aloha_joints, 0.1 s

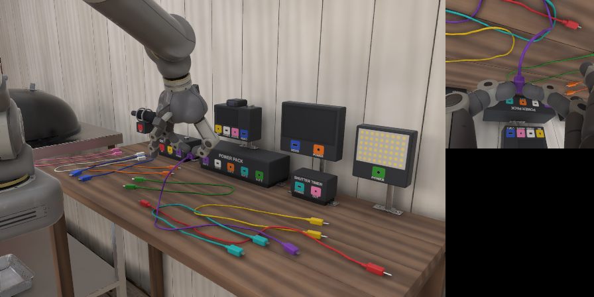R joints 112 40 101 133 -52 51 -106, 457 -125 154, 33 17 -93, -26 96 8, 8, tips 0 -17 159, 30 95 176, 0 14 160, -30 96 176. Torso joints 718. Base. Camera -116 -783 392, 70 67 -25, 69 -72 0
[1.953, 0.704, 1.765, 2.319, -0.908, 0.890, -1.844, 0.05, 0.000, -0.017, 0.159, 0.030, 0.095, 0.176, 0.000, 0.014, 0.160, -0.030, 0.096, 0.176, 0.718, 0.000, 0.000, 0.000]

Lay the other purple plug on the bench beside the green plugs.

[1.954, 0.797, 1.809, 2.321, -1.011, 0.985, -1.839, 0.00, 0.000, -0.002, 0.149, 0.030, 0.095, 0.176, 0.000, -0.009, 0.146, -0.030, 0.096, 0.176, 0.718, 0.000, 0.000, 0.000]
